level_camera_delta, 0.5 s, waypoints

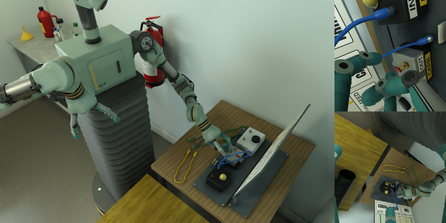R -280 613 627, 8 96 26, 61 -25 75, 142, tips 0 -82 147, 71 41 147, -71 41 147. L 232 988 743, 58 61 -53, -60 77 22, 33, tips 0 -29 102, 20 -12 147, -19 -11 147. Base. Camera 1890, -3 69 72, 100 4 0

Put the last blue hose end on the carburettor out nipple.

R500500500 L525526480500500500499t500500500i500500500m500500500 B500500500
